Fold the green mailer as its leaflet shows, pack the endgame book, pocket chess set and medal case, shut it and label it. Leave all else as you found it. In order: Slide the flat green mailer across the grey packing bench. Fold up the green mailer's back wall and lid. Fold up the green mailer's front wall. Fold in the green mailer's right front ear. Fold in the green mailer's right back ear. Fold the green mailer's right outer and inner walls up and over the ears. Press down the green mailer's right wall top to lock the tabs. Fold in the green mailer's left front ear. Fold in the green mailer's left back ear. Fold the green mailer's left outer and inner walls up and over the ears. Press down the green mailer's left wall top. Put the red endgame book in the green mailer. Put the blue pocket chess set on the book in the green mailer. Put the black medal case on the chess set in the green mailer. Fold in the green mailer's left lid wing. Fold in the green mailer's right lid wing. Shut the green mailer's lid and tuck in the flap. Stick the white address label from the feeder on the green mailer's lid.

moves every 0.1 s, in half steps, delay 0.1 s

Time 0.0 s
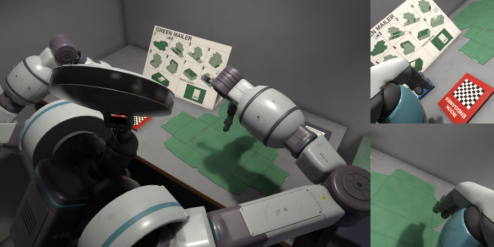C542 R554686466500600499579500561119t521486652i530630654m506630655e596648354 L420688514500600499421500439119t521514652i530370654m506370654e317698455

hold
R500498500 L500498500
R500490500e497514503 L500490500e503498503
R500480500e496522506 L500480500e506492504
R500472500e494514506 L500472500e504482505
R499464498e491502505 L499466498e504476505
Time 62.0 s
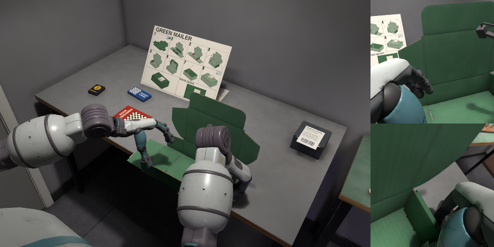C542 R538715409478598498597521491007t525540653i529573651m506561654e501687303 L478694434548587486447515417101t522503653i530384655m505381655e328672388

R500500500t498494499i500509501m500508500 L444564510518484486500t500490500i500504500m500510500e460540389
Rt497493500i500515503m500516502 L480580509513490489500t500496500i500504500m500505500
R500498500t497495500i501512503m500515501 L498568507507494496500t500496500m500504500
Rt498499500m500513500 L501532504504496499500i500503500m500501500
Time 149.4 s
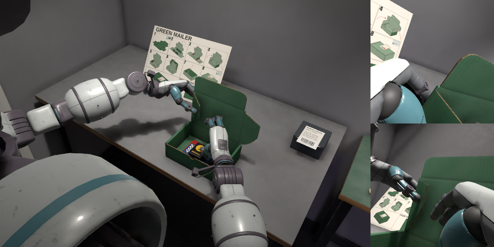C542 R522700459475559577522426564083t522507650i530610654m506610654e537682288 L516683483572547449443498418023t520472653i530428655m506429655e365664426

Rt496487498 L500502494t503475494i499518494m500507496
Rt495485498 Lt504467490i499523491m500512494
Rt496487498 Lt503475492i499521491m500512494
Rt496485498m498502501 Lt502482494i499521491m501512495
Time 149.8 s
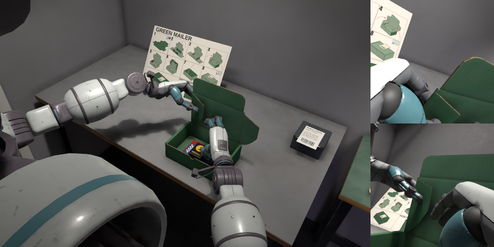C542 R522700458476559577522426563082t521507650i530610654m507608654e537683287 L516683482572547449443498418003t522456650i530434654m506432653e365665425

Rt496487499 Lt501482494m501512495
Rt496485498m497503501
Rt496487498
Rt496486498m497505500 Li492517492
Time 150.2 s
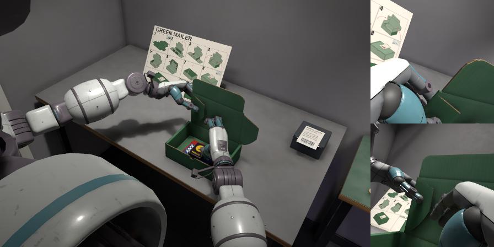C542 R522699458476558578521425563082t521506650i530610654m507607655e537683287 L515683482572547449443498418002t522457651i536437654m506434654e365665425

R501508497497502503500t499493501i500497500m498499500 L498500494502500499500t501487495i493513494m501507496
R493478479497508503500t500499503i500495500m499497500 L496498489509502495500t501497499i500503499m500502499
R492450454493516504500t501500503 L493500483512502492500t502501500i509501500m500499500
R502436428481518512500t501503502 L489496487509502495500i506500500
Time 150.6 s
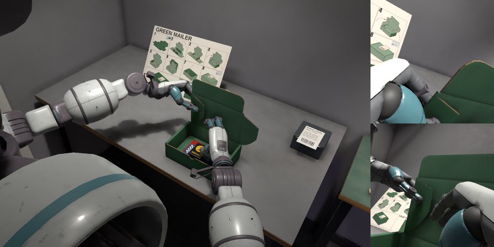C542 R522698457477559577523426563083t520503652i530607654m505607655e532686285 L515682481573547450443501418003t521458651i531436654m506434653e364665424

R523446409468518523500t501504500 L486496494t501500500i502499500m500498500
R539468401455516531500t500503500 L484500503t501500500i501499500
R548488402448512536500t500504500 L479508507t501503500i500494499m500494500
R551494406447510538500t500502500i500498500m500499499 L471504516t500508501i498487500m500488501
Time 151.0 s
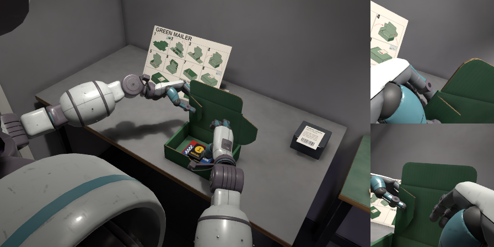C542 R525687439476571566541445573077t521508653i530605654m506605655e513694275 L513681480574547451442506418008t522461652i537433655m506432654e361666423

R556490413447510536500t500501500i500499500 L462504521t500513501i495481499m500485501
R572486424448510529500 L453504524t499516501i492478499m500486501
R592478447455508517500t500502500i500501500 L446504528t499517500i496486500m500487500
R612470489470504497500m500501501 L443504531t500511500i497491501m500488500
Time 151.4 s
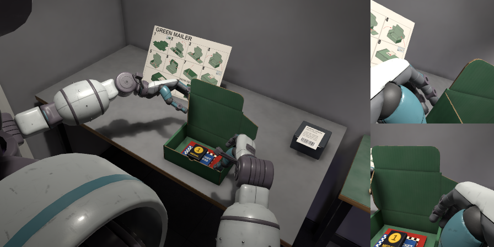C542 R537686419461583541556487582074t521510653i530604654m506604654e524690272 L505682484574547451442505418037t522473653i533414654m506417654e356665422

R619468529482500485500 L443504518503500501500t500509500i499493501m500488500
R608476562487498487500 L443500474512496505500t500508500i499491500m500489500e424476485
R593488581490496495500 L444496430520494510500t500510500i500490500m500489500e394464478
R580492592490496501500 L445492407525492511500t500511500i500489500m500489500
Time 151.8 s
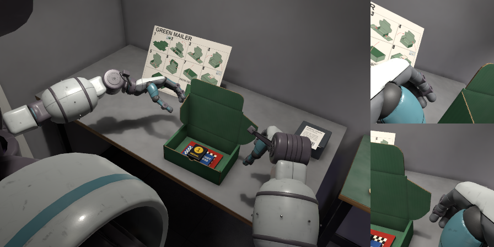C542 R561681423465590527557497582073t521511653i530604654m505605655e542680284 L493682486573550454444507418064t521487653i530402654m506402655e346662420

R573500596490496503500 L447494401525492511500t500507500m500492500
R572500599491496505500 L449492401525494511500t500503500m500495500
R565502597491496505500 L457494405525496511500t500499500
R552502588495498504500 L480500412529496505500
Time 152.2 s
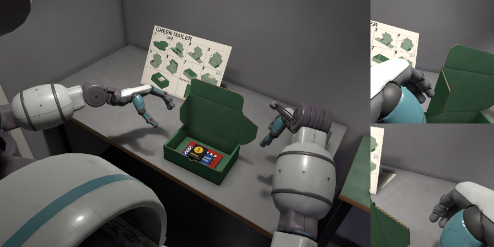C542 R577680442461590519553505585073t521511653i530604654m505605655e550669308 L481681467571563470448519417084t521496653i530392654m506392655e324655412

R528504573499498504500 L510504425536498501500t500497500
R490512554505498509500 L548510447541502495500
R459518536507498515500 L580514468542506488500
R439526526506498519500 L593520476544508486500
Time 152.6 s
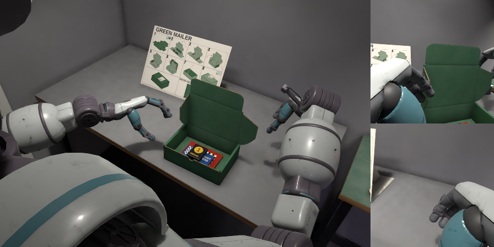C542 R582680458455588516550510586073t521511653i530604654m505605655e552660325 L482681452571569488449539423082t521494653i530392654m506391655e324667396

R444522520506498517500 L593518481544506486500
R466512511505498509500 L591518481540506487500
L582520488536506488500
L568528508525504492500
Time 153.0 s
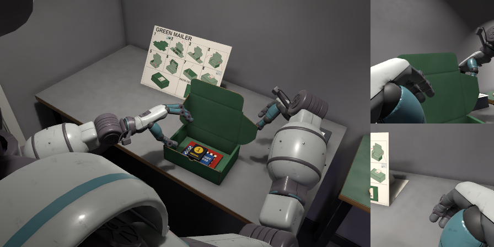C542 R571684462446582518547512587073t521511653i530604654m505605655e546664327 L502684448577563505451565443082t521493653i530392654m506391655e341681389

L553534527513502496500
R499502503 L540536540
L531536543
L527534544
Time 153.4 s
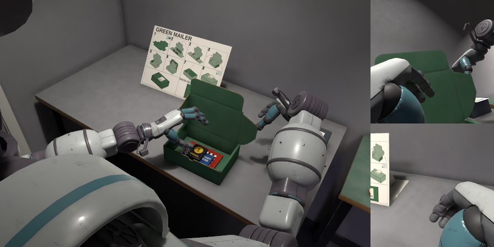C542 R571684462446582519547512587073t521511653i530604654m505605655e546664327 L515690452580559511452574453082t521493653i530392654m506391655e352684393

L526532540
L517528526
L509526514
L504526507
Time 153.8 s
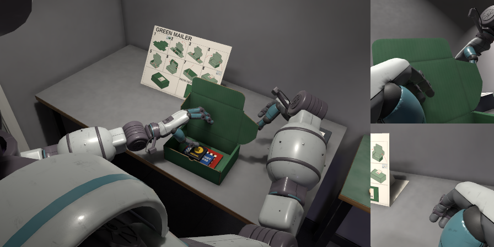C542 R571684462446582518547512587073t521511653i530604654m505605655e546664327 L520697460580559511452574453082t521493653i530392654m506391654e358682400

L504520505
hold
Lt499503500
Lt499505500
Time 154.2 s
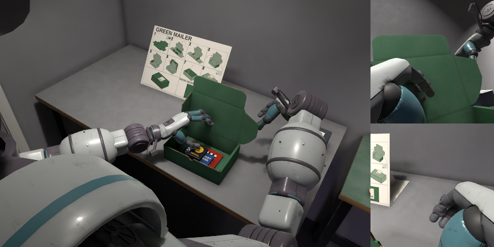C542 R571683462446582519547511587072t521512653i530604654m505605655e546664327 L520700461580559511452574453078t522490653i530392654m506391654e359682400

hold
Lt498506500m499499500
Lt498507500
R501500504t501500500 Lt498508500
Lt498509500
hold
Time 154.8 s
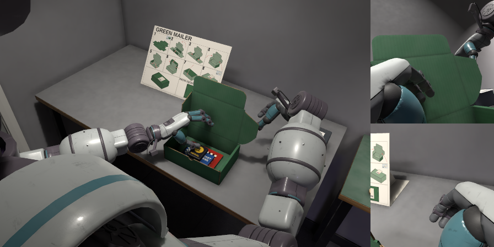C542 R571684462446582518547512587072t521512653i530604654m505605655e546664327 L521700461580559511452574453078t522489653i530392654m506391654e359682400

Lt497510499m499498500
Lt497511499
Rt500501500i500499500m500499500
R499506496494500508500t500504500i500495500m500496500 Lt497512499
R495512485485502519500t500505500m500495500
R487510473494506521500t499505500i500495500m500495500 Lt497513498
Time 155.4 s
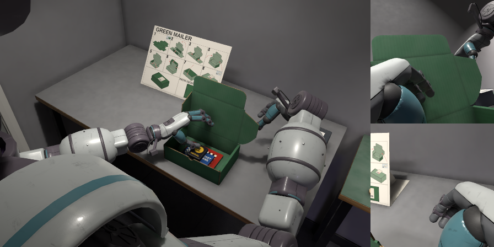C542 R571684462444581517547514587070t522513653i530603654m506604655e546664327 L521700460580559511452574453078t522490654i530392654m505392654e359682400

R477500461514512517500t499504500i500495500m500495500 Lt497514498m500497500
R466494459525516513500t499503500i500495500m500494500 Lm500496501
R459492463529518512500t500503500i500495500m500494500 Lt496514499
R453494479526514515500t500502500i500495500m500494499
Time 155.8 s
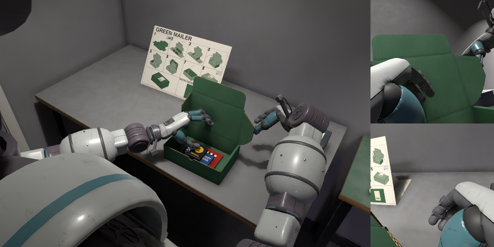C542 R566684455436572526552516584054t521523653i530596654m506597655e542672319 L521700461580559511452574453079t522491653i530392654m506392654e359682400

R451500493521508520500t501501500i500495500m500494499 Lm500495501
R454502507518504524500t501501501i500495500m500495500 Lt497515498
R460506513516502522500t502501501i500495500m500496500 Lm499494500
R465504522512502519500t502502501i500496500m500496500 L501512502
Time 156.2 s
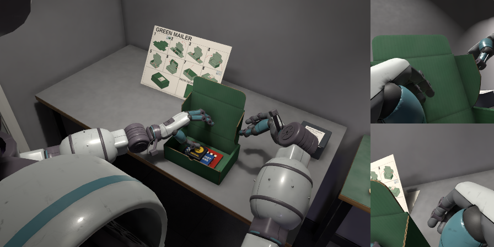C542 R556683453430558542556509582042t519528652i530590654m506590654e530682311 L521700461580559511452574453079t521492654i530392654m506392655e359682400

R473504526509502516500t502503500i500496500m500495500e483506506 Lm499495500
R480504528t502504500i500496500m500495500e503498501
R487504525503500503500t502500500i500496500m500496500e513492502
R488502523i500496500m500495500e508494506 Lt496513498
